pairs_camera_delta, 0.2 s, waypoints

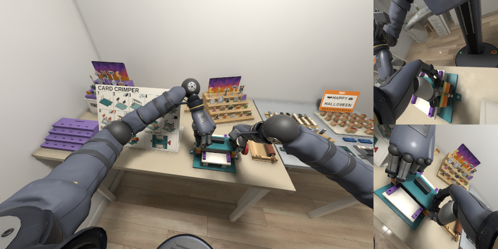R 200 88 511, 0 74 67, -11 -67 74, 23, tips 14 27 124, 23 64 124, 6 66 125, -10 40 60, -22 40 54. L 56 74 527, 0 75 67, -52 -57 64, 22, tips 15 -28 124, 24 -66 125, 6 -63 123, -10 -40 60, -22 -40 54. Base. Camera 521, 0 -74 -67

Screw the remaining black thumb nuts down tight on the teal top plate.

R: position x=+0 y=+2 z=+0 rotation rx=-0.5 ry=-15.3 rz=-14.4 grip=+2 thumb thumb_x=+1 thumb_y=-1 thumb_z=+0 index index_x=+0 index_y=+2 index_z=+0 middle middle_x=+0 middle_y=+2 middle_z=+0 ring ring_x=+0 ring_y=+1 ring_z=+0 little little_x=+0 little_y=+0 little_z=+0 | L: position x=-1 y=+0 z=+0 rotation rx=+0.5 ry=-15.6 rz=-13.3 grip=+5 thumb thumb_x=-1 thumb_y=+2 thumb_z=+0 index index_x=+0 index_y=-3 index_z=+0 middle middle_x=+0 middle_y=-3 middle_z=+0 ring ring_x=+0 ring_y=+0 ring_z=+0 little little_x=+0 little_y=+0 little_z=+0 | base forward=+0 left=+0 turn_left=+0.0
